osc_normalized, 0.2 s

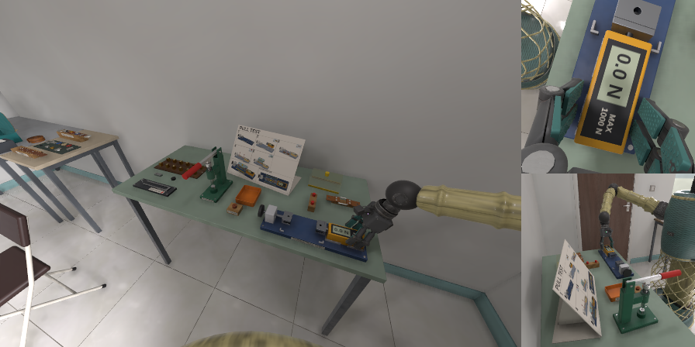R 591 -269 63, 5 31 -95, 98 -20 -1, 70. Base. Camera 137 13 626, 81 13 -57, 16 -99 0

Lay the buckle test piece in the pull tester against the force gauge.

[0.012, -0.003, 0.112, 0.000, 0.000, 0.000, -0.25, 0.000, 0.000, 0.000]
